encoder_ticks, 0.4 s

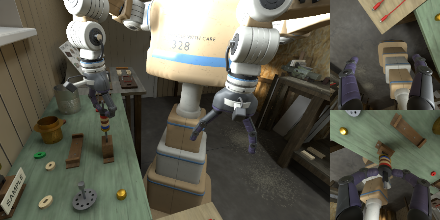R joints 115 32 -124 111 -63 18 -79, 354 -250 173, -9 3 -100, -44 -90 1, 26, tips 0 -21 129, 0 22 130. L joints 106 10 -105 92 -77 14 -98, 392 118 189, 0 0 -100, 0 -100 0, 126, tips 0 75 146, 0 -74 147. Torso joints 550. Base. Camera 754 37 454, -86 -18 -48, -25 97 8
3362,2410,633,3306,1332,2250,1154,26,0,-21,129,0,22,130,3251,2157,849,3096,1176,2210,936,126,0,75,146,0,-74,147,550,0,0,2048

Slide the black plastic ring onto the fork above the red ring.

3365,2412,635,3314,1330,2243,1165,31,0,-25,129,0,25,130,3251,2156,849,3096,1175,2211,936,126,0,75,146,0,-74,147,550,0,0,2048
